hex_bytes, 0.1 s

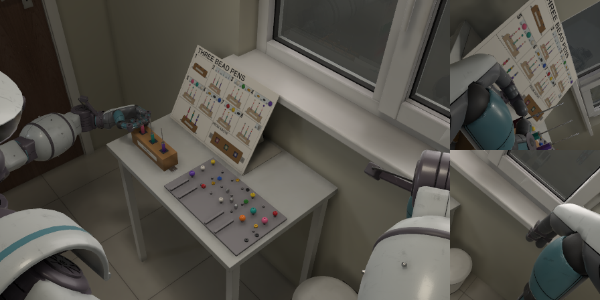R 345 648 507, -1 100 -1, 64 1 77, 119, tips 21 -14 152, 30 130 154, 6 130 155. L -287 1016 1256, 68 -7 -73, -73 -5 -68, 0, tips 24 -42 133, 27 -69 136, 9 -56 80. Base. Camera 1823, 0 67 74, 100 0 0

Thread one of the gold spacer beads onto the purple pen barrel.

800800800800800800000800800800800800800800800800800800800800800800EE480082B8007FA7C67FA80080082D800800800
